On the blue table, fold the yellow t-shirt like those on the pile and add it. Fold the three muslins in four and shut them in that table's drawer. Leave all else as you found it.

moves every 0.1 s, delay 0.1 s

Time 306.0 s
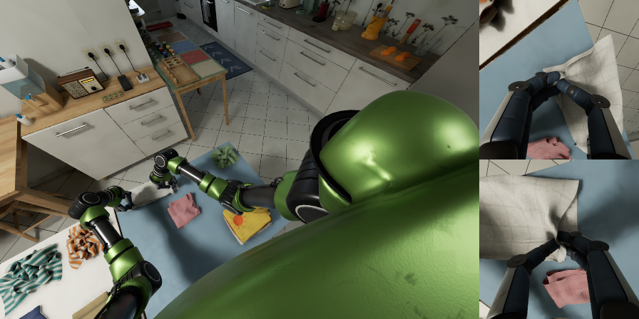C559 R408705329500600500588500547000t500493643i512505645m488506645e499648294 L364705305500600500503500600000t500505643i512493645m488496644e427655229

R502502500t500496501i500505501m500505501 L501501499500506501500t500506502i500496501m500493502
R502502501t500493502i500509502m500508502 L501501499500507501500t500509502i500493501m500491502
R503501501t500492501m500507501 L501501498500508500500t500510502i500492501m500491502
R504500501t500494501i500506501m500506501 L500500496500510500500t500506501
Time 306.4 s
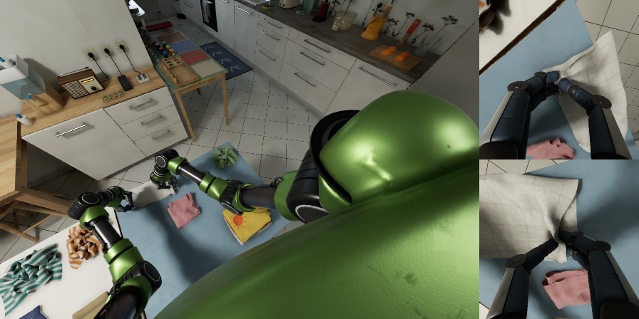C559 R409706330500600500588500547003t500489645i512509646m488510646e499648294 L364706305500600500508500600002t500510645i512490646m488491645e426655229

R506499502t500496500i500504500 L498500494500511500500t500504500i500496500m500496500
R508499504t500496500i500505500m500504500 L497500492500512500500t500504500i500496500m500495500
R510499505 L496499491500512500500
R512500506t500497500i500503500m500503500 L495499490501512500500t500503500i500497500
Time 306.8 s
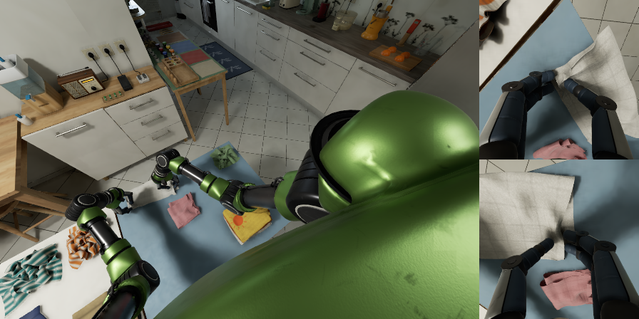C559 R410706330500600500588500547016t500483645i512516647m488516647e500649294 L363706303500600500520500598016t500517645i512484647m488484646e425655229

R512499506i500502500 L493499490500512500500m500498500
R512499506t500498500i500502500m500502500 L492499489500512500500t500502500i500498500m500498500
R512498505 L491498488500512500500
R512498506t500498500i500502500m500502500 L491497488500512500500t500502500i500498500m500498500
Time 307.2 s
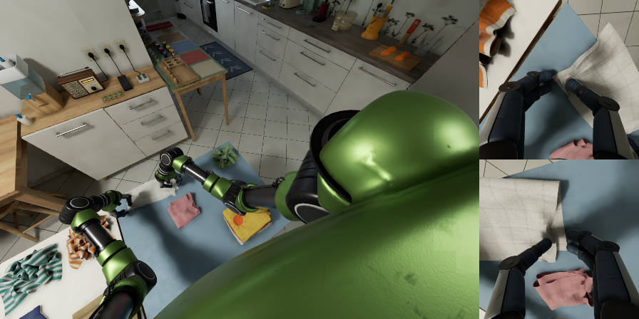C559 R413706332500600500588500547022t500480645i512519647m488519647e503650294 L361706300500600500533500594022t500520645i512481647m488481646e422654229

R513497507 L492497490500512500500
R514496508t500498500i500502500m500502500 L493496492500513500500t500502500i500497500m500498500
R515492509m500502500 L496493497500514500500m500498500
R517485510t500498500i500502500m500502500 L498490501500515500500t500502500i500497500m500497500
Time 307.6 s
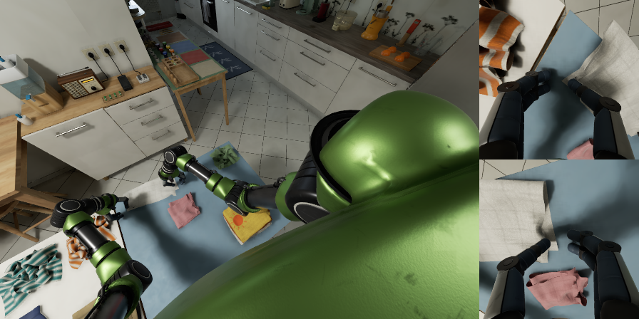C559 R417705335500600500588500547026t500478645i512521647m488521647e505651294 L357705297500600500546500589026t500522646i512479647m488479646e419653229

R518477513m500502500 L498485505500515500500
R520470515t500498500i500502500m500502500 L496481508500516500500t500503500i500497500m500497500
R521468517t500499500 L496481510500516500500i500498500
R523470518 L496483511500516500500t500502500i500498500m500498500
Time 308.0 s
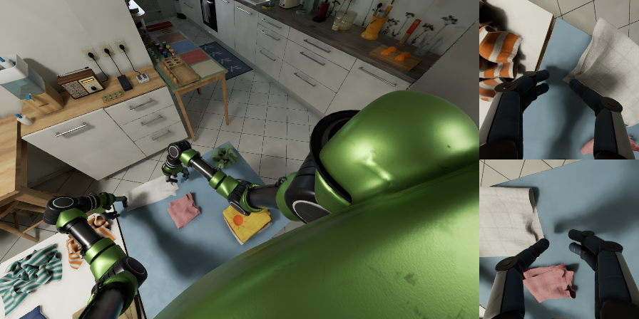C559 R423699339500600500588500547030t500476645i512523647m488523647e508652295 L356702298500600500561500579031t500525646i512476647m488476646e415651232

R526475520 L498488514500515500500
R529479522i500501500m500501500 L501492517500514500500t500501500i500499500m500499500
R533482526 L504495521500513501500i500499500m500499500
R535483529 L507497523500512501500t500502500i500499500m500498500
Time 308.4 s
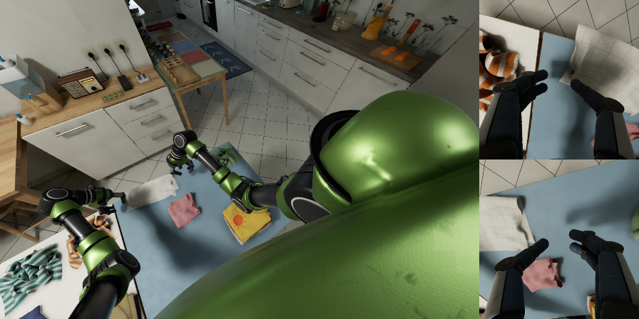C559 R431690345500600500588500547032t500475645i512524647m488524647e510652297 L355697302500600500574500568035t500527646i512474647m488474646e411647237

R539484532 L509497522500512500500t500501500i500499500m500499500
R541485534t500499500 L508497519500511500500
R544486536 L506498512500508500500
R545486537
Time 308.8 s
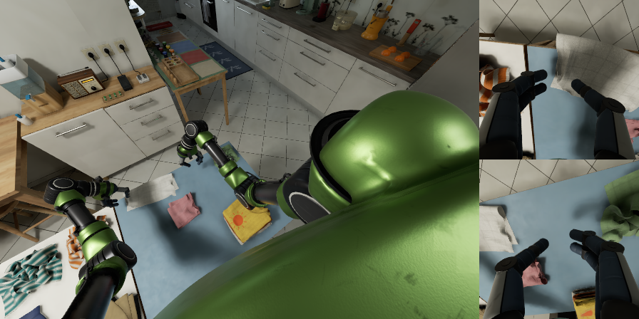C559 R441686354500600500588500547032t500475645i512524647m488524647e514652301 L357697309500600500581500558037t500528646i512474647m488473647e408643242

R546487538 L502499501
R546487538i500501500
R545488537500501500500
R544489536
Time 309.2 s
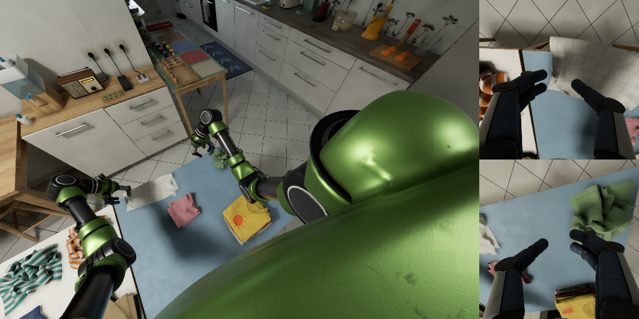C559 R457681368499600500588501547033t500474645i512524647m488524647e517651306 L358696311500600500584500554038t500528646i512473647m488473647e408643244

R542490534
R539491532t500499500m500501500
R536491529
R532493526
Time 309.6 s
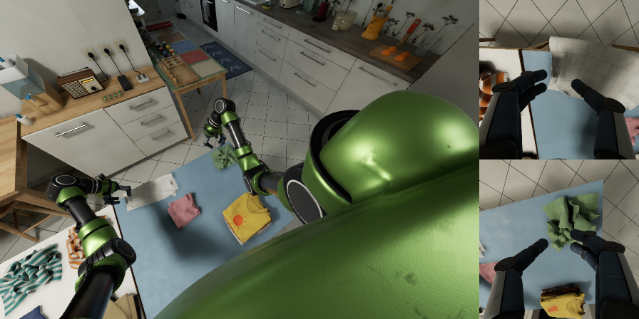C559 R471678379499600500589501546034t500474645i512525647m488525647e521649313 L358696311500600500584500554038t500528646i512473647m488473647e408643244

R527493522
R521495517
R514496510
R507497505
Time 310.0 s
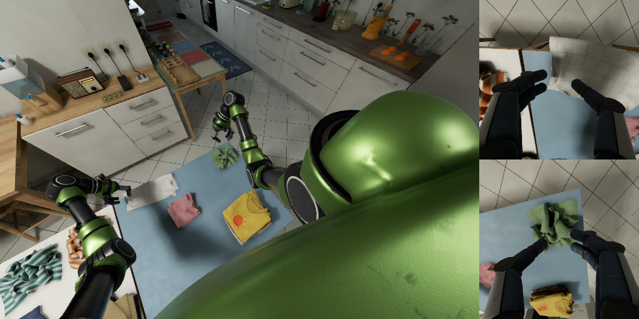C559 R480676387499600499589501546035t500473646i512525647m488525647e524646318 L358696311500600500584500554038t500528646i512473647m488473647e408643243

hold
hold
hold
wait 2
L500499499
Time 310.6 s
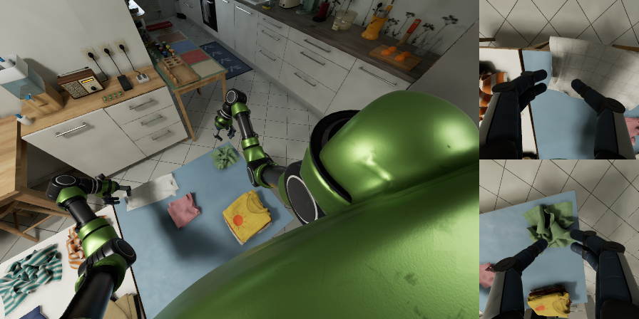C559 R482675389500600500589501546035t500473646i512525647m488525647e524646319 L358696311500600500584500554038t500528646i512473647m488473647e408643244

R500499498
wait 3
R500500499 L500505499500501500500
L500510499
L500516500500502500500
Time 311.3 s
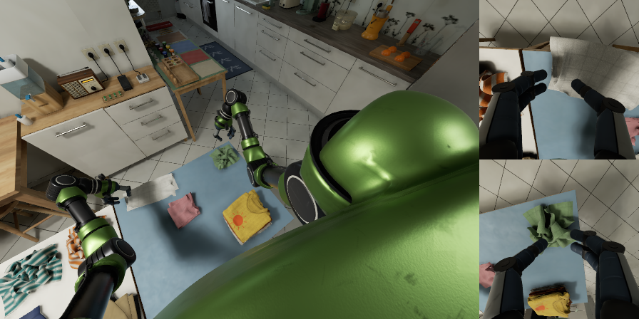C559 R482675389500600500589500546035t500473646i512525647m488525647e524646319 L357697311500600500585500553038t500528646i512473647m488473647e408642244

L500519500500502500500
L500520500500502500500
L500519500500502500500
L501515500
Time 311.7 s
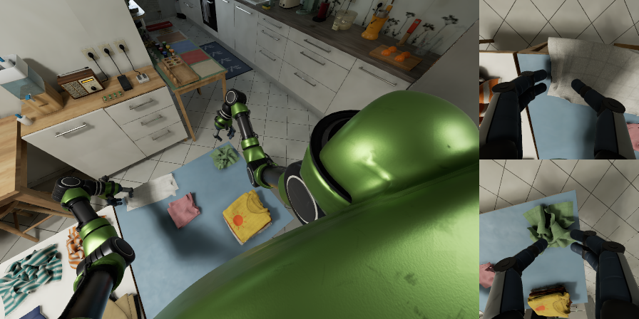C559 R482675389500600500589500546035t500473646i512525647m488525647e524646319 L357703311500600500586500552038t500528646i512473647m488473647e407642244

L501512500
L501508499
L501506499t500499500i500501500
L502503500t500495499i500504499m500503499
